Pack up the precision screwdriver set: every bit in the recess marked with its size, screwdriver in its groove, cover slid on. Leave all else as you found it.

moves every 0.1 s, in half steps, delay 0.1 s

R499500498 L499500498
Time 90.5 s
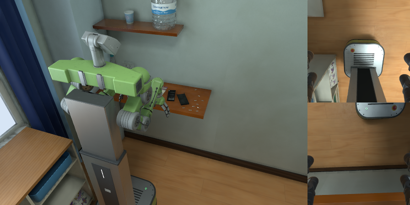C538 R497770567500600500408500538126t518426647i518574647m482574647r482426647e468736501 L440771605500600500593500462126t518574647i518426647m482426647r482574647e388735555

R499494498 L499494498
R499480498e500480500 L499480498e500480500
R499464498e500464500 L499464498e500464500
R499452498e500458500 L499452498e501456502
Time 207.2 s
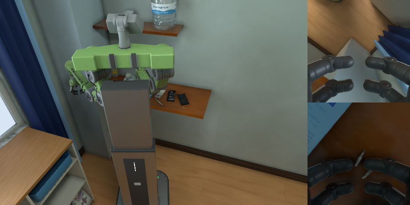C538 R457795677491598518409499459013t518485630i518515630m482515631r482485631e488734593 L339759621500600501405500470014t518515631i518486630m482486630r482515630e388724567

Rt500503500i500498500m500497500r500503500
Rt500506500i500495500m500495500r500505500
Rm500495500r500505500
Ri500495501m500495500r500505500
Rt500503501i500496501m500495500r500505500
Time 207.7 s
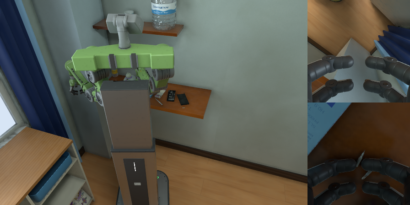C538 R457795677491598518409499459004t518491630i518511630m482511631r482489631e488734593 L339759621500600501405500470014t518515631i518486630m482486630r482515630e388724567

Ri500495501m500495500r500505500
R503500498t500503500i500496500m500496500r500504500
Rt500500499i500498498m500498498r500502498
Rt500502497i500495496m500495496r500505496
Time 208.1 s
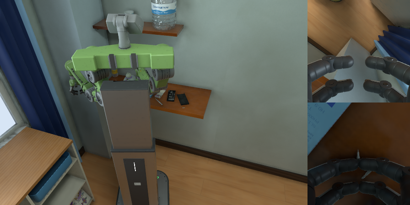C538 R457795677491598518409499459000t518493631i518508631m482507632r482493632e488733593 L339759621500600501405500470014t518515631i518486630m482486630r482515630e388724567

Rt500504496i500492494m500492494r500508494
hold
R497492492i500492496
R492486484
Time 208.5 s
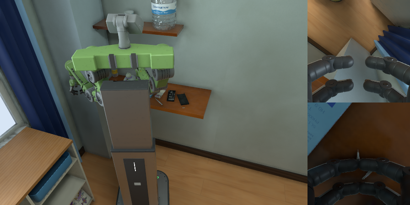C538 R457795677491598518409499459000t518492630i518507630m482506630r482494630e488734593 L339759621500600501405500470014t518515631i518486630m482486630r482515630e388724568

R479486468t500503499i500495498m500495498r500505498
R470494453t500502500i500497499m500497499r500503499
R464498447t500502499i500496498
R467500450t500503498i500495497m500496497r500504497
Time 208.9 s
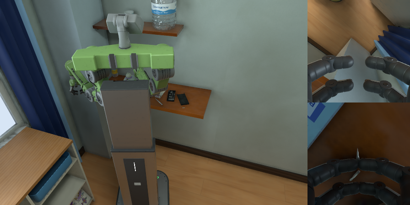C538 R452793671491598519409499459000t518492630i518507631m482506630r482494630e487737588 L339759621500600501405500470014t518515631i518486630m482486630r482515630e388724567

R477502465500500500500t500502499i500497498m500497498r500503498
R488506482
R497506492
R500506496t500501499
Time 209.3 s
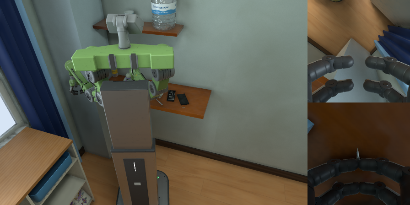C538 R447794663491598519409500459000t518492630i518507631m482506630r482494630e486739582 L339759621500600501405500470014t518515631i518486630m482486630r482515630e388724568

Ri500499500m500499500r500501500
Rt500499500i500501500m500501500r500499500
R503498498i500502500m500501500r500499500
Rt500498500i500503500m500502500r500498500
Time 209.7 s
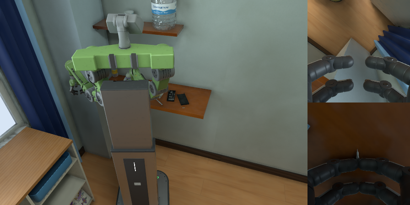C538 R446795663491598519409499459000t518492630i518507631m482507631r482493630e486739582 L339759621500600501405500470014t518515631i518486630m482486630r482515630e388724568

Rt500494500i500506500m500506500r500494500
Rt500494500i500507500m500507500r500493500
Ri500505500
hold
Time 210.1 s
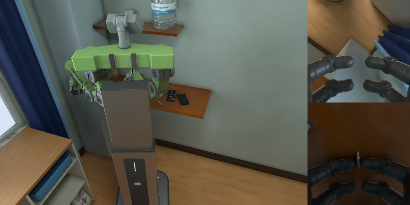C538 R446795663491598519409499459010t518487630i518513631m482512630r482488630e486740582 L339759621500600501405500470014t518515631i518486630m482486630r482515630e388724568

hold
R501496497
R501486497
R502476499
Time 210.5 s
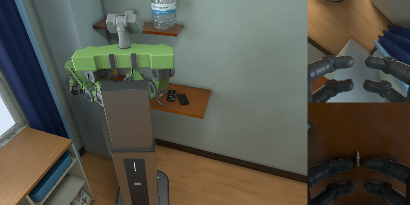C538 R446795663491598519409499459014t518485630i518515631m482515631r482485630e486739582 L339759621500600501405500470014t518515631i518486630m482486630r482515630e388724568

R503470498
R503470498
R503482498
R501494497
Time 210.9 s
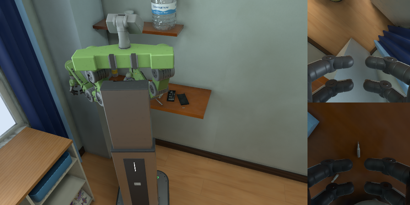C538 R447789663491598519409499459014t518485630i518515631m482515631r482485630e486739583 L339759621500600501405500470014t518515631i518486630m482486630r482515630e388724568

hold
hold
R503490498501490497500
R502480496501474494500
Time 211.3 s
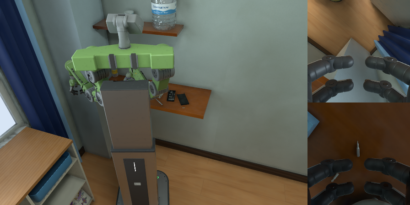C538 R446789663491598519409500458014t518485630i518515631m482515631r482485630e486739583 L339759621500600501405500470014t518515631i518486630m482486630r482515630e388724568

R502480492501446490500
R504486488499422484500
R504490488501410483500
R503494486501408483500
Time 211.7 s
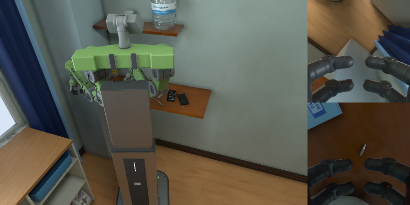C538 R447785662492599515438507422014t518485630i518515631m482515631r482485630e486737584 L339759621500600501405500470014t518515631i518486630m482486630r482515630e388724568

R504498483499408484500
R504500483499406487500
R504502483499406487500
R504500483500408488500
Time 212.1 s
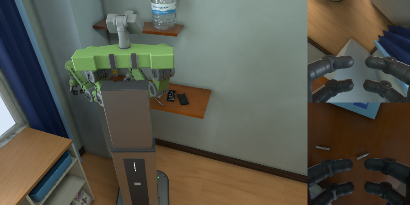C538 R447785658495599510505510401014t518485630i518515631m482515631r482485630e485736584 L339759621500600501405500470014t518515631i518486630m482486630r482515630e388724568

R504500483498406489500
R504502483496406491500e499498503
R504504483497406492500e498500504
R504504483496408493500e497496502
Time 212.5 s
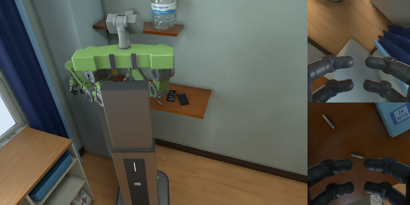C538 R447786655497600505570506428014t518485630i518515631m482515631r482485630e485735584 L339759621500600501405500470014t518515631i518486630m482486630r482515630e388724568

R505504485496410493500
R503506486495416496500
R502508489496440498500
R502508492497468499500
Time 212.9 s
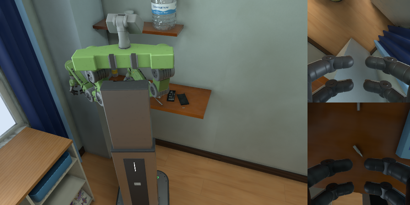C538 R448787652499600500599501485014t518485630i518515631m482515631r482485630e484734584 L339759621500600501405500470014t518515631i518486630m482486630r482515630e388724567

R501504494500486500500
hold
hold
R506506501
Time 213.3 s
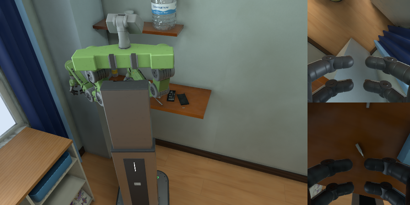C538 R448788651500600500600500495014t518485630i518515631m482515631r482485630e484734583 L339759621500600501405500470014t518515631i518486630m482486630r482515630e388724567

R505516504
R504528507
R506536506
R505530504
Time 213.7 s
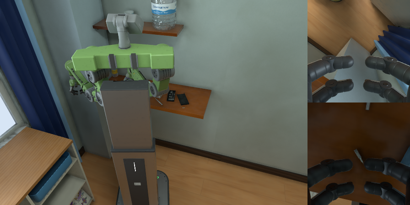C538 R448793653500600500600500495014t518485630i518515631m482515631r482485630e484734584 L339759621500600501405500470014t518515631i518486630m482486630r482515630e388724567

R503516501
R502506496
R502502496
hold
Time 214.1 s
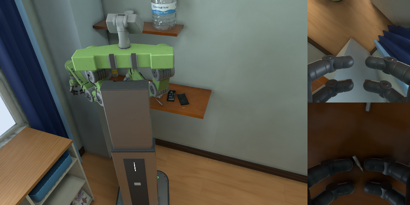C538 R449796653500600500600500495014t518485630i518515630m482514630r482485630e484735585 L339759621500600501405500470014t518515631i518486630m482486630r482515630e388724567

Rt500504500i500498500m500498500r500502500
Rt500506500i500495500m500495500r500505500
hold
Rt500504500i500495500m500496500r500505500
